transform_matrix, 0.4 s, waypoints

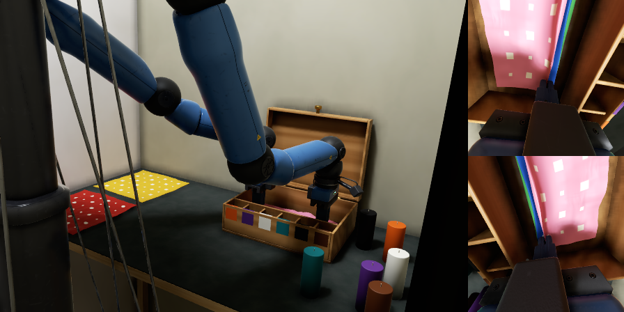R 543 -328 45, 0 0 -100, 100 0 0, 2. L 542 -128 45, 0 1 -100, -100 0 0, 2. Base. Camera -471 -614 527, 84 48 -27, 51 -86 4
right matrix: 0.002 1.000 0.003 0.543 1.000 -0.002 0.004 -0.328 0.005 0.003 -1.000 0.045; gripper: 0.002
left matrix: -0.003 -1.000 0.000 0.542 -1.000 0.003 0.009 -0.128 -0.009 0.000 -1.000 0.045; gripper: 0.002
base: 0.000 0.000 0.000

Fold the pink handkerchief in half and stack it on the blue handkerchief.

right matrix: 0.002 1.000 0.003 0.543 1.000 -0.002 0.004 -0.328 0.004 0.003 -1.000 0.045; gripper: 0.018
left matrix: -0.003 -1.000 0.000 0.542 -1.000 0.003 0.010 -0.128 -0.010 0.000 -1.000 0.045; gripper: 0.020
